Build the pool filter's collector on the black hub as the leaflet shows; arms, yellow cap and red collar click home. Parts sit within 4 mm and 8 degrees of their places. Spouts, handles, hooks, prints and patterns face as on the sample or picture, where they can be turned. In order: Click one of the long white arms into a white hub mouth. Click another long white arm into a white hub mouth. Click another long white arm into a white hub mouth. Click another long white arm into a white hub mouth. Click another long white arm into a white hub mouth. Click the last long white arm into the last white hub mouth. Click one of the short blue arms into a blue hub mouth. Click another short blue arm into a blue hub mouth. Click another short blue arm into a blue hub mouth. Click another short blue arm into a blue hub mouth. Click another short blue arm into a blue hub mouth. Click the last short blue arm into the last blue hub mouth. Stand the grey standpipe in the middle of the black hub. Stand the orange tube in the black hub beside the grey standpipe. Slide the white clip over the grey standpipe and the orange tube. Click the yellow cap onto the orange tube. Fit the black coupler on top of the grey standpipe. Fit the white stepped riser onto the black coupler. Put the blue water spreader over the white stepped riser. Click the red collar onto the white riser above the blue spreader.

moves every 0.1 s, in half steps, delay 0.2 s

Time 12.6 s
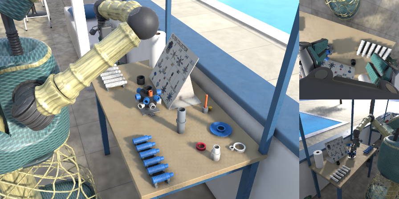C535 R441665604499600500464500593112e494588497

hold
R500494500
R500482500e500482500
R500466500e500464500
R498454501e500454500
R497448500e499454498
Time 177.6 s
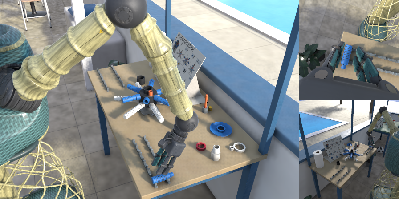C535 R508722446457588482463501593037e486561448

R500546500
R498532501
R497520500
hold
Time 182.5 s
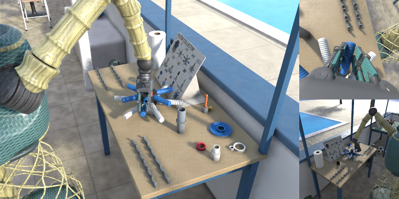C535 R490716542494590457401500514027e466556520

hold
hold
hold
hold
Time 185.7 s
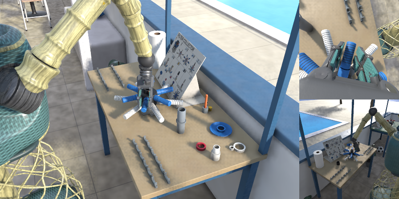C535 R491715549494592461401500515037e466556520

R500478500
R502458499
R507442496502498499516
R522444489506492498500e496464447
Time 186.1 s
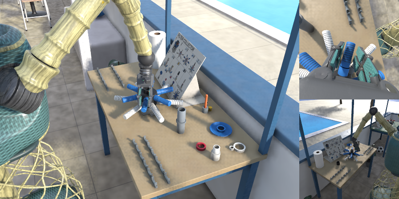C535 R491711549494592461401500515038e464553517

R541456480510486499500e510472433
R562472470514480501500e524484421
R576484463518476500500
R586486459521472500500
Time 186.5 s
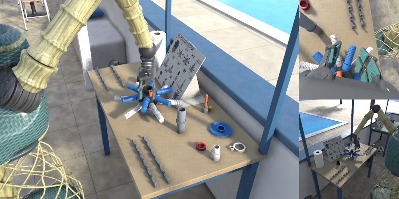C535 R498700546498594466400500507053e466546503

R589486456523470501500
R591486455523470501500
R589486456521470503500
R579486463520474504500
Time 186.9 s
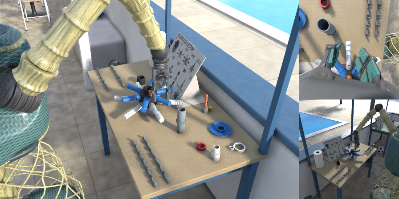C535 R517697537502598482401499486053e475548478

R567492468517478504500
R551508476513482502500
R536522484507488502500e530540452
R517524493504494502500e521528479
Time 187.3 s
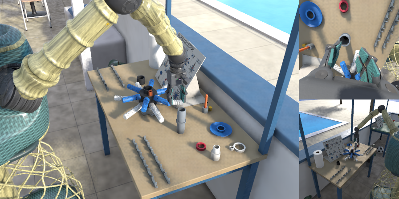C535 R532695529501600495405499469053e482554460

R506518498e512514495
R499510498
hold
hold
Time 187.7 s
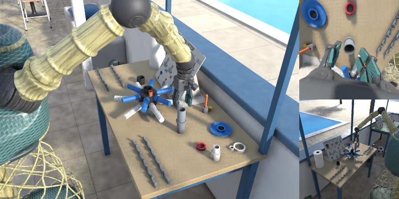C535 R537700527499600499407499463053e487561453

hold
hold
R498508501
R498520501
R498538501
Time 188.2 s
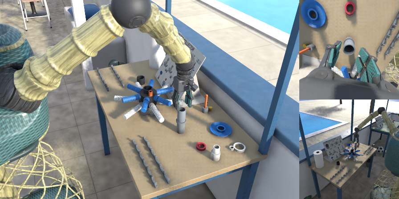C535 R537701527500600499407499463054e487561454

R498550501
R498550501
R498542501
R498530501
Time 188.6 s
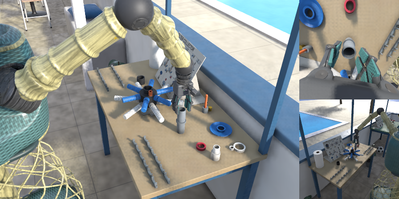C535 R537708527499600499407499464053e489564457

R498518501
R500508500
hold
hold
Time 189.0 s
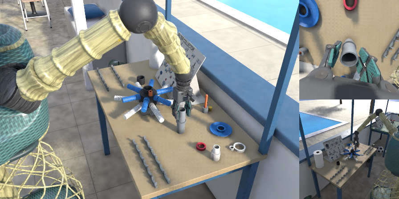C535 R537715527499600499407499463054e492568460

R498498501500500500460
R498498501500500500460
R498500501500500500460
R498500501500500500460
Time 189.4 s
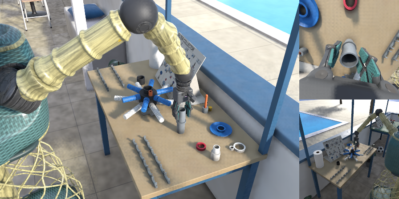C535 R537716527499600499407499463049e492568460

hold
hold
R500490500
R498478501
R495458504
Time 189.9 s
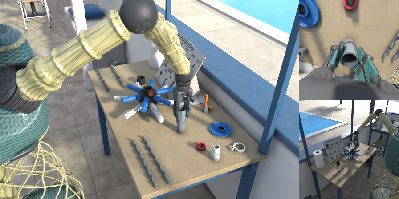C535 R537715527499600499407499463038e492567460

R491446508e481476482
R488450513
R486462518
R484464522500500500500
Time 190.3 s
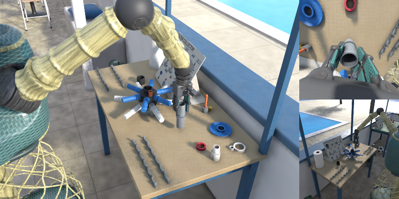C535 R535705529500600499407499463038e488563457

R478462527
R466448537
R456434549
R448424562
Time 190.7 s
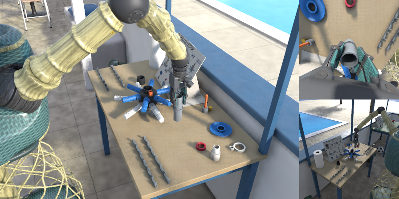C535 R532698533500600499407499464038e485559458

R443420569e466460522
R438422575
R434430579501498502500
R429446586
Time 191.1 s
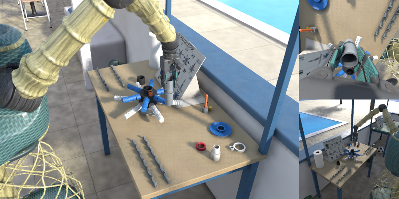C535 R519680549500600499407500464038e476547465

R426462589
R431482582
R438496572e483496557
R451512559
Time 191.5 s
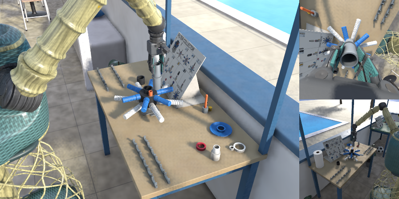C535 R504671568500600499407500463038e468541477

R467522542
R482522521
R492518507
R500510500
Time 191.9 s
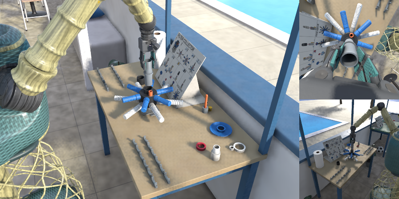C535 R496674577500600499407499463038e467542486

hold
hold
R498498501
hold
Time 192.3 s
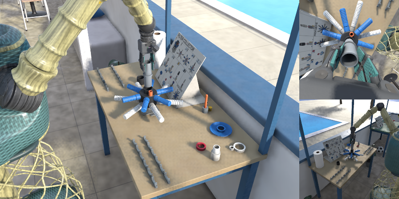C535 R496676578499600499407499463038e467543487

hold
hold
R500508500
R500516500
R498522501
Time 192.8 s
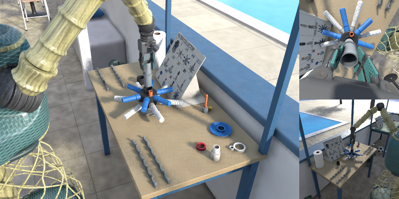C535 R496676578500600499407499463038e467543488

R498524501
R499524498
R499524498
R500530500
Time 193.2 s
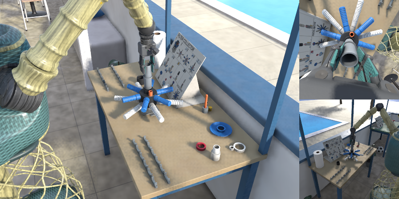C535 R496681578499600499407499463038e468544490

R500536500
R500538500
R500532500
R498524501
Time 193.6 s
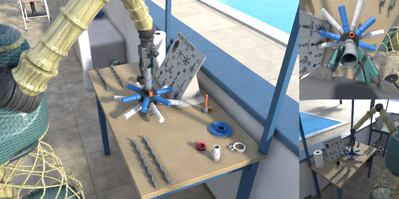C535 R496685578499600499407499463038e470546492

R498518501
hold
hold
R498510501500500500517
R500502500
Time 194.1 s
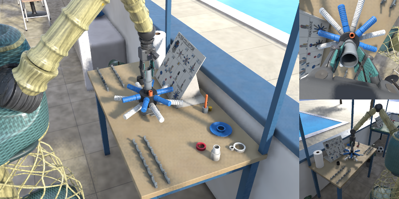C535 R496686578500600499407499463038e470546493

R500500500
R497492500
R497486500
R498478501
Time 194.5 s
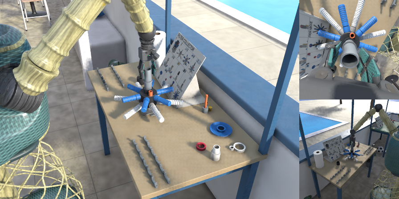C535 R496686578500600499407499463055e469546493

R500460500
R503442500e491480468
R510432499e492482464
R521438497500500500470e495488467
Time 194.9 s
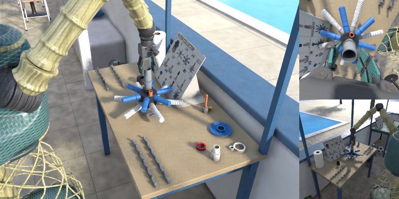C535 R496678578500600499407500463055e468543488

R544464496
R564496492
R587524487
R602540485
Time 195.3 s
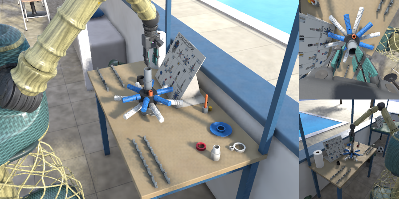C535 R505669576500600499407499463025e469543483

R604546486
R607546486
R609546485
R612546485e551564503
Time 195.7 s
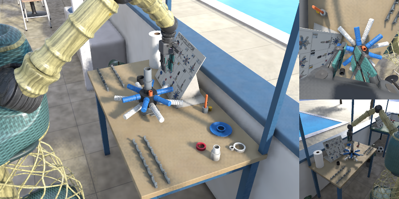C535 R527679573499600499407499463025e480555483

R610546486e549568505
R609548485e546570510
R609548485e543572513
R604546486e540572515
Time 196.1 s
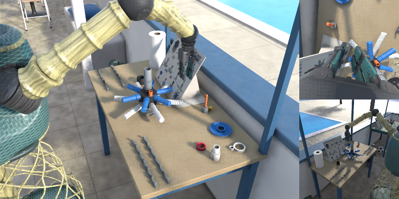C535 R548688570499600499407498463025e489566484

R593542488e533568516
R579540490500502497500e527562516
R556540494e522552516
R534540497500500497500e516540515
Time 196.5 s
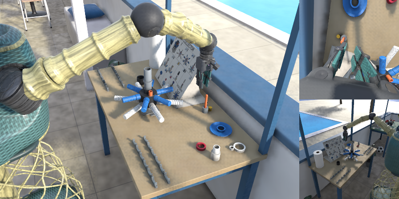C535 R572699566499600499407498463025e499585488

R514532501e508524509
R503520500e504512505
R498508501e501504502
hold
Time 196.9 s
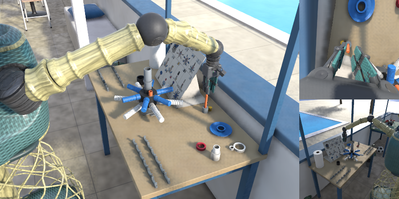C535 R576705565499600499407499463025e501591489

R498500501
hold
hold
hold
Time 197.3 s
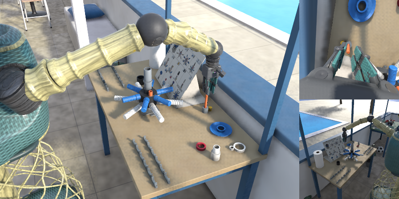C535 R576706565500600499407499463025e501592490

R500508500
R500520500
R500536500
R498548501
R498550501
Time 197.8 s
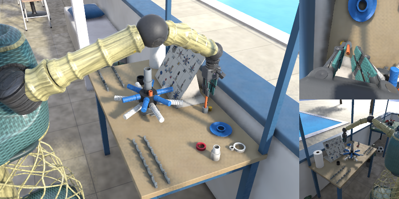C535 R576709565500600499407499463025e502593490

R498542501
R499528498
R499518498
R498508501
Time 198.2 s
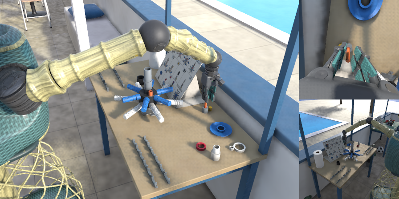C535 R576720565500600499407499463025e503599492

R498502501
hold
R499498498500500500475
hold
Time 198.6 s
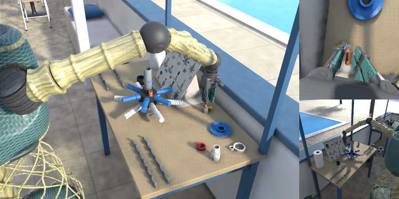C535 R576721565500600499407499463025e504600493

R498498501
hold
hold
hold
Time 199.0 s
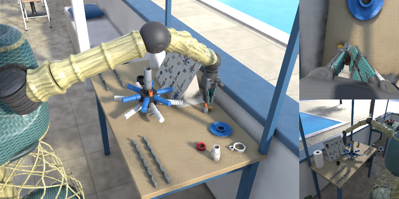C535 R576721565500600499407499463011e504600493

R500490500
R500478500
R498458501
R496442501
R487422501e489454481
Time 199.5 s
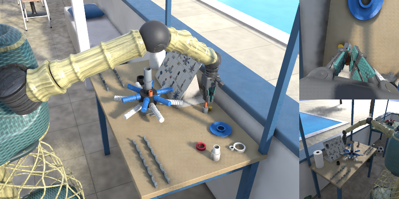C535 R576718565500600499407499463011e503597492

R473412500e482440473
R446418499e473426473
R418434500e467420471
R398450499e462420472
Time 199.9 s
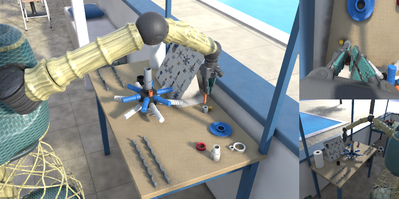C535 R572701565500600499407500463011e499584487

R388460500e460424476
R385466499e459430480
R384466498e456432483
R382466499e454434484
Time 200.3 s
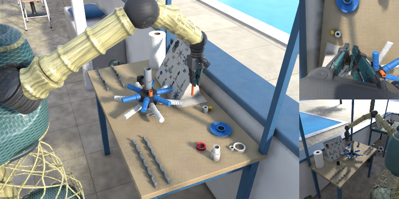C535 R550691565501600499407500463011e490566481

R385466499e454438487
R385468499e452442491
R388470500e452446491
R399472500e457454493
